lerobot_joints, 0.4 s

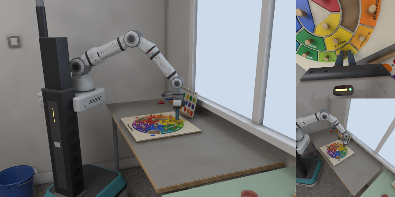R joints 77 60 80 0 40 -6, 200 -616 37, 0 0 -100, 95 32 0, 13. Torso joints 521. Base. Camera -1223 -1162 575, 85 45 -26, 46 -89 -2
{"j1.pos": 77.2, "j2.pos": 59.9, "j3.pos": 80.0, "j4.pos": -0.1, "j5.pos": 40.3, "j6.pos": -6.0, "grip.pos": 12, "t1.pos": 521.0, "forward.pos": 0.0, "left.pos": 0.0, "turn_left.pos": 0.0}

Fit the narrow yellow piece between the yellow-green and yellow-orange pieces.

{"j1.pos": 77.2, "j2.pos": 60.4, "j3.pos": 79.7, "j4.pos": -0.1, "j5.pos": 40.0, "j6.pos": -6.0, "grip.pos": 0, "t1.pos": 521.0, "forward.pos": -0.1, "left.pos": 0.0, "turn_left.pos": 0.0}
